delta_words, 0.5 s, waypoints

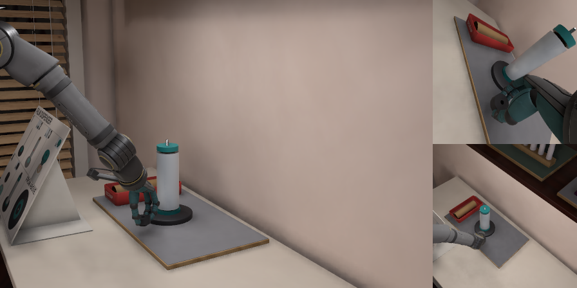R -171 428 1078, 0 100 0, 45 0 89, 28, tips 13 19 104, 18 61 105, 3 59 105. Base. Camera 1241, 0 22 98, 100 -1 0

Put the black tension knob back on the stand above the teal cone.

R right 7 up 185 away 17 ccw 9 close 15t502519494i499486496m500493498 B500500500
